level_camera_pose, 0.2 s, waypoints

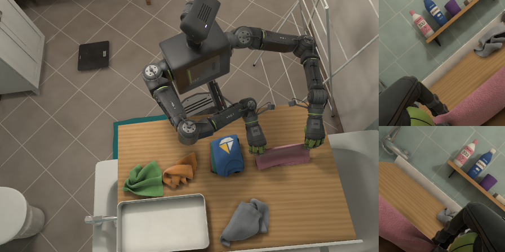R 181 1315 397, 10 90 -43, 21 -44 -87, 3, tips 17 35 125, 22 53 126, 5 53 127, -13 47 122, -28 49 109. L 386 1314 416, -5 90 -43, 11 43 90, 1, tips 15 -36 125, 21 -53 126, 8 -52 126, -12 -47 122, -28 -49 109. Base. Camera 2248, -10 92 38, 99 11 0
R545829349510590457521456413003t500500500i500500500m500500500r500500500l500500500 L596829354495590457511543590001t500500500i500500500m500500500r500500500l500500500 B500500500

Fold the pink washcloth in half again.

R545832356510591460521459411000t503542478i496474488m500486493 L596832360495591458511542590000t505461479i498524488m497511494r500499500
